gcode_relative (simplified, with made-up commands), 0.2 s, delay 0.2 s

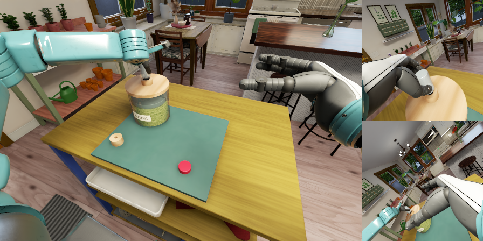R 398 25 407, 14 99 -7, 99 -15 -3, 96, tips 15 -12 123, 21 106 124, 4 106 125. L 588 415 264, 48 7 -87, -44 -85 -31, 31, tips 16 -24 124, 22 -71 125, 4 -70 125. Camera 102 34 532, 67 31 -67, 42 -91 0

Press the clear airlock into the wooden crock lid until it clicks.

T2 G91 G1 X0.6 Y0.1 Z-2.1 A0.0 B0.0 C0.0 S15.8
